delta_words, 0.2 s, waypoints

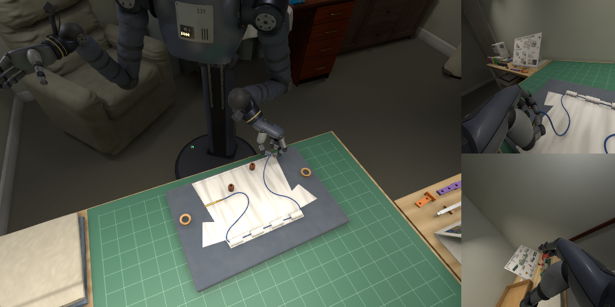R -540 416 554, 16 19 -97, -97 -12 -19, 96, tips 15 -12 123, 21 106 124, 4 106 125, -13 107 122, -28 104 102. L 141 706 533, 9 88 -47, -95 21 21, 0, tips 18 -37 106, 19 -54 108, 6 -45 62, -10 -43 56, -22 -41 51. Base. Camera 817, 0 79 61, 100 0 0

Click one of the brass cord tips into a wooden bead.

R right 0 L left 14 up 3 away 1 tipnear 7 ccw 4 tipleft 3t501496498i501504498m500501501r500501500l500500500 B500500500
